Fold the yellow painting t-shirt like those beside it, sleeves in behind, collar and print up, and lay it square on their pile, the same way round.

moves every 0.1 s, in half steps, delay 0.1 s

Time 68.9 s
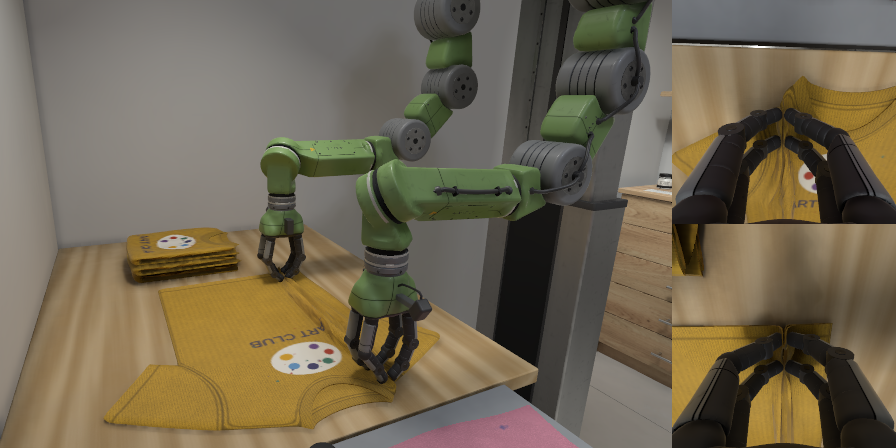C515 R471594482499600500588501547001t518493646i518510646m482508646r482492646e540521517 L518593392500600499411500453000t519507647i518491648m482491647r482508647e586526429

R498474501502500499500 L502476499
R500472503 L500472497
R498470501 L499470498
R497470500 L495470496
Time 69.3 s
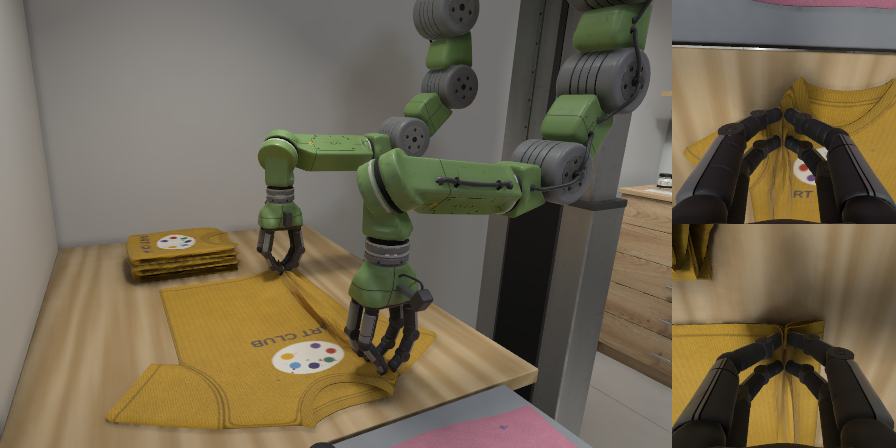C515 R471589483500600500589500546001t518493646i518510646m482508646r482492646e540520517 L518589392500600501412500453000t519507647i518491648m482491647r482508647e586526429

R495468496 L494470495
R492468496 L491468494
R489466495 L488466494
R485466493 L487466492
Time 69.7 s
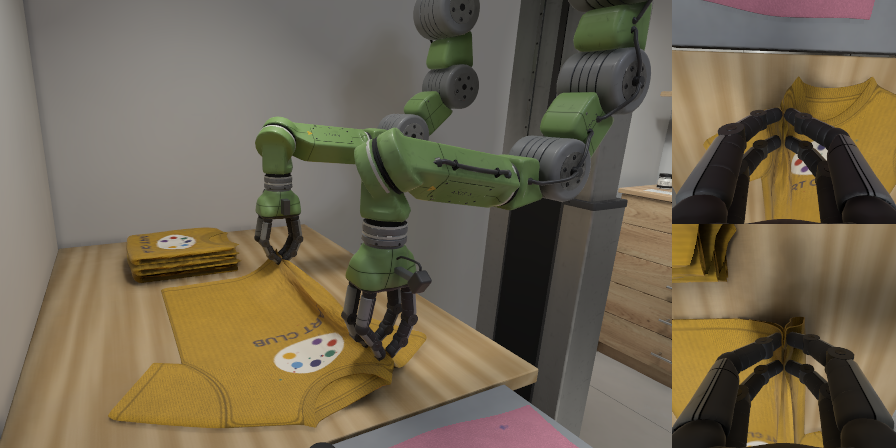C515 R469582482500600500589500546001t518493646i518510646m482508646r482492646e538517516 L516582391500600500412500453000t519507647i518491648m482491647r482508647e584523427

R484464492 L487464492
R481464491 L484464492
R481466491 L480464490
R479464491 L480464490
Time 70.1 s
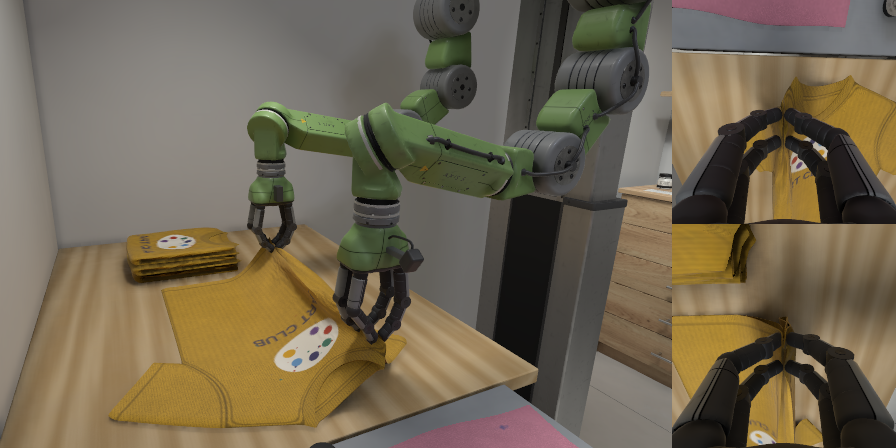C515 R466575480500600500589499546001t518493646i518510646m482508646r482492646e534514514 L513574389500600500412500453000t519507647i518491648m482491647r482508647e580521425

R477464489 L480464490
R477466489 L479464488
R480466490 L480468490
R480466490 L480466490
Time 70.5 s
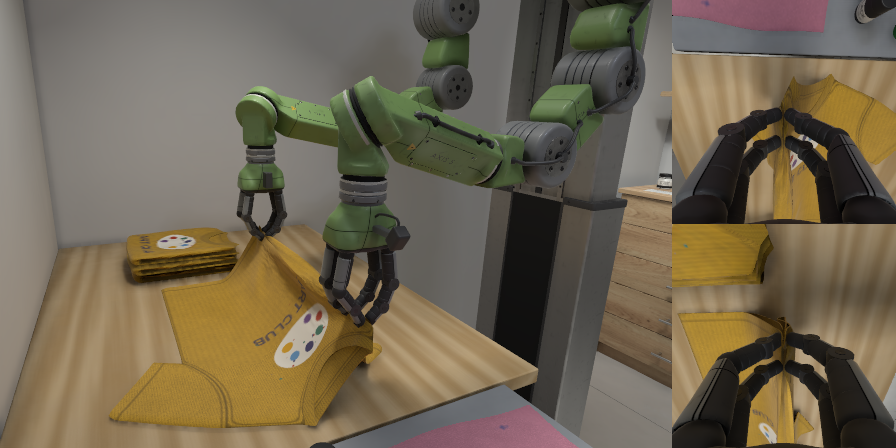C515 R460567477500600501589499546001t518493646i518510646m482508646r482492646e529510511 L508567386500600501412500453000t519507647i518491648m482491647r482508647e574517422

R480468490 L480468490
R480470490 L480468490
R479470491 L479470488
R479470491 L479472488
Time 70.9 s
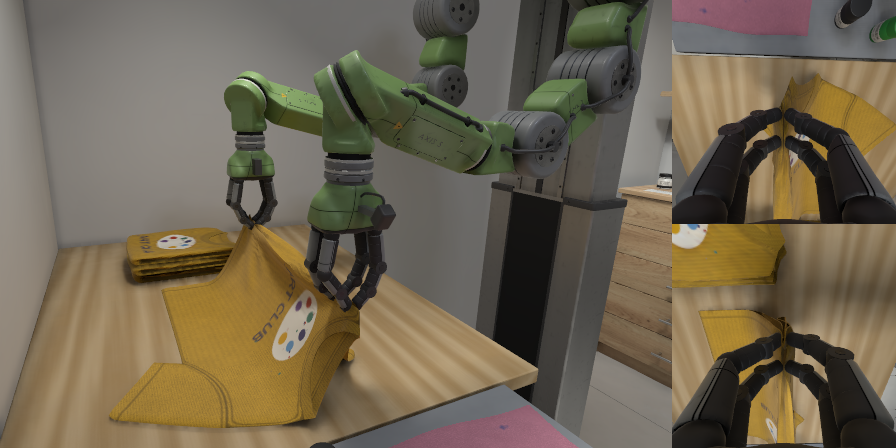C515 R456561475501600500589499546001t518493646i518510646m482508646r482492646e524506509 L503561384500600501412500453000t519507647i518491648m482491647r482508647e569513419

R479472491 L479472488
R480474490 L480474490
R480476490 L481474491
R481476491 L481476491
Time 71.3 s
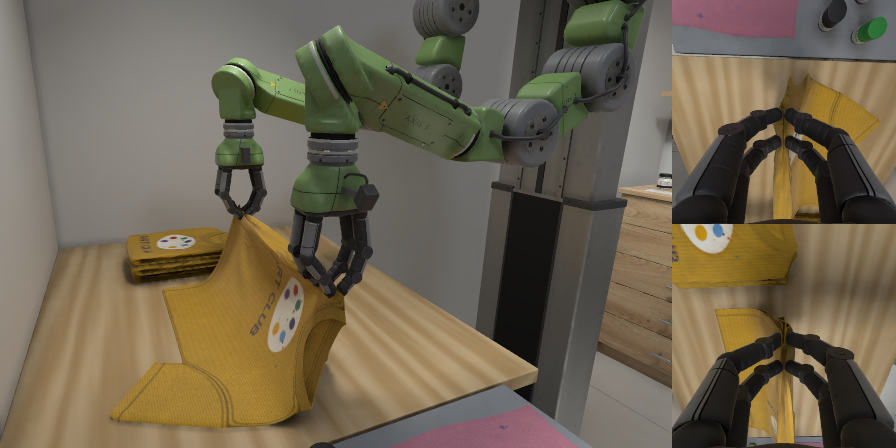C515 R451555472501600501589499546001t518493646i518510646m482508646r482492646e519502506 L498555381500600501412500453000t519507647i518491648m482491647r482508647e564509417

R481478491 L483478490
R484480492 L484480492
R484482492 L484482492
R485484493 L487484492
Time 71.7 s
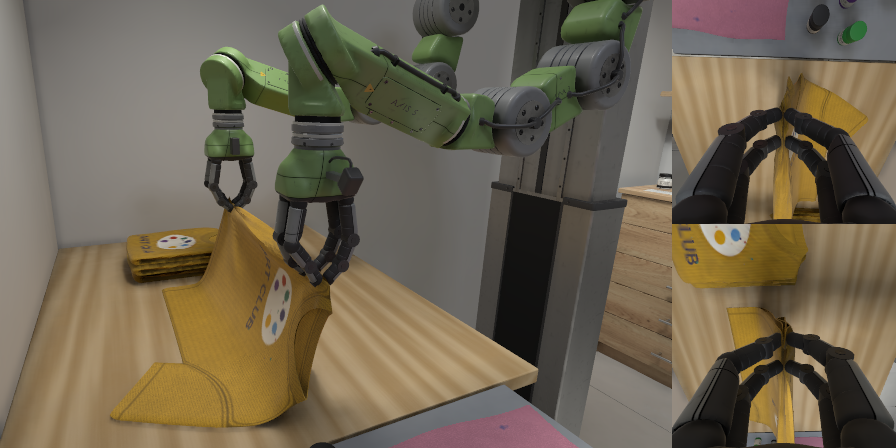C515 R447551470501600500589499546001t518493646i518510646m482508646r482492646e514499504 L494551379500600501412500453000t519507647i518491648m482491647r482508647e560505415

R488486494 L490486493
R494490499 L495490496
hold
hold
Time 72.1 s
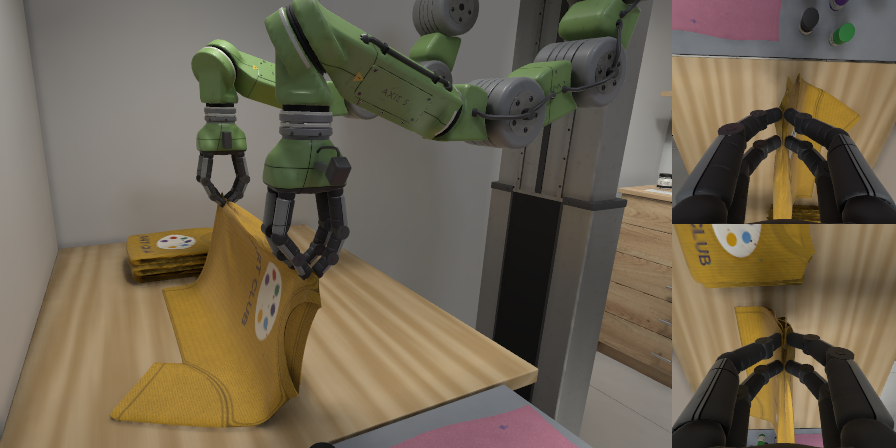C515 R444549469501600501589499546001t518493646i518510646m482508646r482492646e513497503 L492549378500600501412500453000t519507647i518491648m482491647r482508647e558504414

hold
R503498500
hold
hold
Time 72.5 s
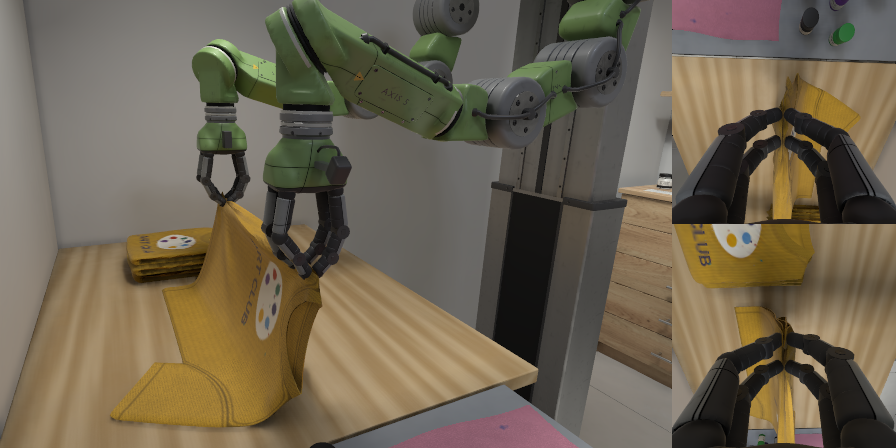C515 R444549469500600500589499546001t518493646i518510646m482508646r482492646e513497503 L492549378500600501412500453000t519507647i518491648m482491647r482508647e559504414

hold
hold
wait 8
R508502504 L508502504499502498500
R513506508 L513506508
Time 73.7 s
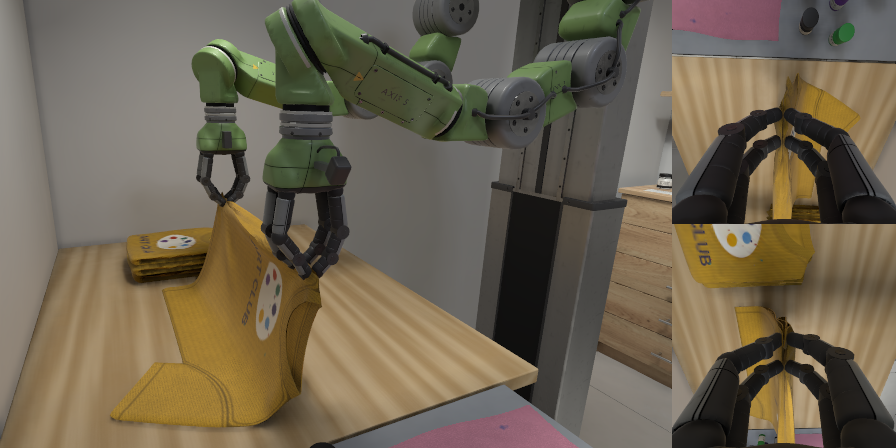C515 R444549469500600500589499546001t518493646i518510646m482508646r482492646e513498503 L492549378500600500411500453000t519507647i518491648m482491647r482508647e559504414

R517508510 L517508510
R519508509 L519510509
R521512509 L521510509
R523514511 L521514509
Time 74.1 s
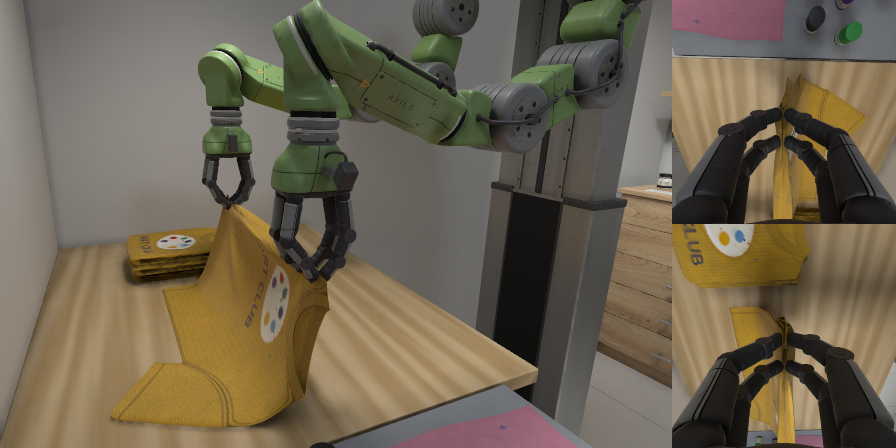C515 R448551471500600500589500546001t518493646i518510646m482508646r482492646e517500505 L495551380500600500411500454000t519507647i518491648m482491647r482508647e562506416

R521514512 L521514509
R521514512 L523514511
R523516511 L524516512
R524518512498500501500 L524518512
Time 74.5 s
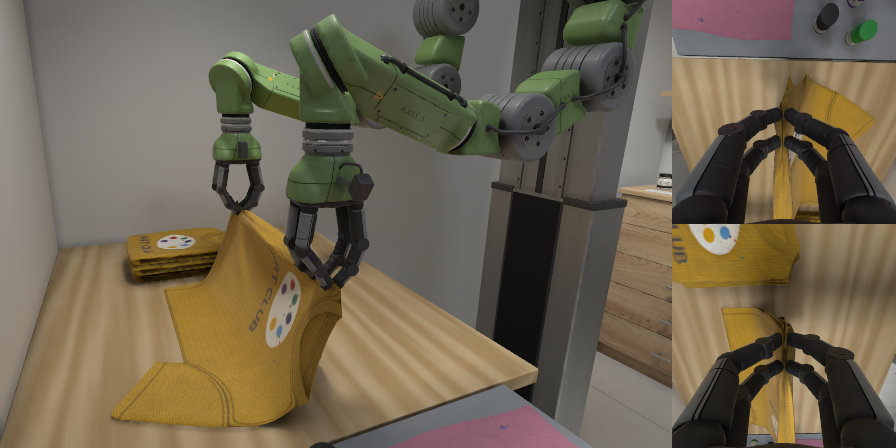C515 R452555473500600500589500546001t518493646i518510646m482508646r482492646e521504507 L499555382500600500411500454000t519507647i518491648m482491647r482508647e566510418

R524518512 L525520511498500501500
R527520513 L525522511
R527520513498500501500 L527522513498500501500
R525522514 L527522513500500503500
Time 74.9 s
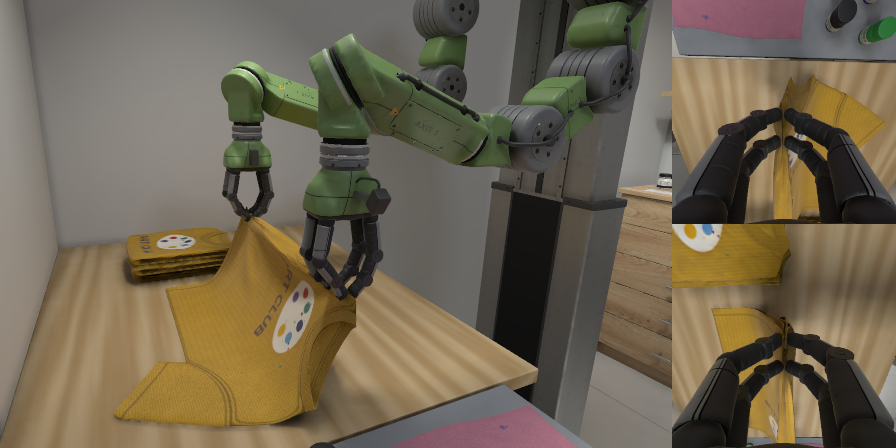C515 R456559475500600500589500546001t518493646i518510646m482508646r482492646e525507509 L503559384500600499411500454000t519507647i518491648m482491647r482508647e570513420

R525524514500500503500 L527522513500500503500
R527526513498502504500 L525524511498500504500
R527526513498500504500 L527526513
R525526514498500504500 L527526513498500504500
